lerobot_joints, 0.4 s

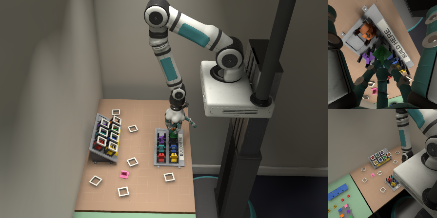R joints 7 57 144 -11 -23 -85, 282 -7 947, 5 7 -100, 3 100 7, 83, tips 0 -119 127, 111 -36 129, 6 7 149, 12 -17 93, -10 -3 149. Torso joints 961. Base. Camera 361 1300 2219, -1 -76 -65, -100 0 3
{"j1.pos": 6.7, "j2.pos": 56.6, "j3.pos": 144.0, "j4.pos": -10.7, "j5.pos": -23.2, "j6.pos": -84.6, "grip.pos": 53, "thumb_x.pos": 0.0, "thumb_y.pos": -118.6, "thumb_z.pos": 127.4, "index_x.pos": 111.3, "index_y.pos": -36.1, "index_z.pos": 129.5, "middle_x.pos": 6.5, "middle_y.pos": 7.3, "middle_z.pos": 148.7, "ring_x.pos": 12.1, "ring_y.pos": -16.7, "ring_z.pos": 92.8, "little_x.pos": -10.1, "little_y.pos": -2.6, "little_z.pos": 148.8, "t1.pos": 960.6, "forward.pos": 0.0, "left.pos": 0.0, "turn_left.pos": 0.0}

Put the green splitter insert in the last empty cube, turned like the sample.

{"j1.pos": 6.3, "j2.pos": 57.1, "j3.pos": 143.6, "j4.pos": -10.1, "j5.pos": -23.3, "j6.pos": -78.2, "grip.pos": 43, "thumb_x.pos": 0.0, "thumb_y.pos": -118.9, "thumb_z.pos": 127.4, "index_x.pos": 111.3, "index_y.pos": -36.0, "index_z.pos": 129.4, "middle_x.pos": -1.6, "middle_y.pos": 0.8, "middle_z.pos": 143.5, "ring_x.pos": 12.0, "ring_y.pos": -16.7, "ring_z.pos": 92.8, "little_x.pos": -0.1, "little_y.pos": 3.0, "little_z.pos": 142.9, "t1.pos": 960.6, "forward.pos": -0.1, "left.pos": 0.0, "turn_left.pos": 0.0}
